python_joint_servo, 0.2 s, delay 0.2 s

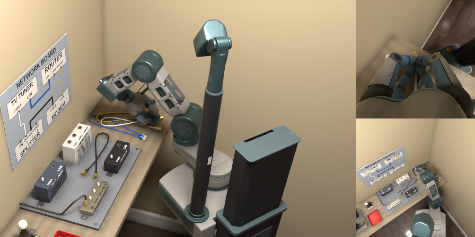R joints -7 -30 34 109 63 63 -131, 487 6 44, -22 -68 -70, -51 69 -51, 7, tips 0 -14 157, 14 0 157, 0 13 156, -13 0 156. Torso joints 552. Base. Camera -910 912 1312, 64 -47 -61, -55 -83 7
arm.servo_j([-0.125, -0.528, 0.585, 1.907, 1.100, 1.105, -2.281])
arm.gripper.move(0.007)
arm.move_thumb(0.000, -0.014, 0.157)
arm.move_index(0.014, 0.000, 0.157)
arm.move_middle(0.000, 0.013, 0.156)
arm.move_ring(-0.013, 0.000, 0.156)
torso.move(0.552)
base.move(0.000, 0.000, 0.000)

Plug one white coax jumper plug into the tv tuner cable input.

arm.servo_j([-0.122, -0.528, 0.577, 1.909, 1.094, 1.107, -2.283])
arm.gripper.move(0.000)
arm.move_thumb(0.000, -0.013, 0.157)
arm.move_index(0.013, 0.000, 0.157)
arm.move_middle(0.001, 0.003, 0.151)
arm.move_ring(-0.004, -0.001, 0.151)
